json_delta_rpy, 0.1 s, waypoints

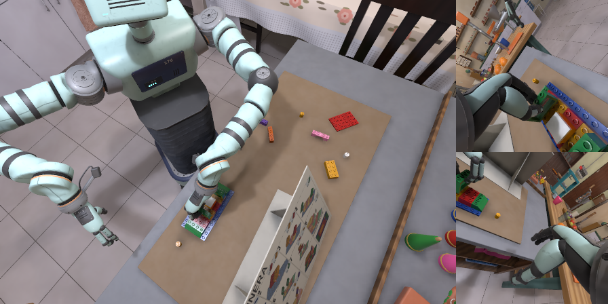R 520 -353 150, 0 0 -100, 100 0 0, 76, tips 12 -5 104, 17 84 105, 3 84 105. L 597 -113 89, 8 1 -100, -36 93 -2, 10, tips 13 -26 104, 16 -49 105, 4 -47 106. Base. Camera 802 -76 819, -41 17 -90, 50 86 -6

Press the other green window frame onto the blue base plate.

{"right": {"position": {"x": -0.5, "y": -0.5, "z": 0.2}, "rotation": {"roll": -0.1, "pitch": 0.0, "yaw": 0.0}, "thumb": {"thumb_x": -0.1, "thumb_y": -0.2, "thumb_z": -0.1}, "index": {"index_x": 0.1, "index_y": 0.3, "index_z": 0.1}, "middle": {"middle_x": 0.0, "middle_y": 0.3, "middle_z": 0.0}}, "left": {"position": {"x": 0.3, "y": -0.3, "z": 0.5}, "rotation": {"roll": 0.0, "pitch": 0.0, "yaw": 0.1}, "grip": 0.00, "thumb": {"thumb_x": 2.1, "thumb_y": -23.7, "thumb_z": -9.6}, "index": {"index_x": 0.3, "index_y": 13.6, "index_z": -5.8}, "middle": {"middle_x": 0.0, "middle_y": 10.0, "middle_z": -5.3}}, "base": {"forward": -0.1, "left": -0.3, "turn_left": 0.0}}
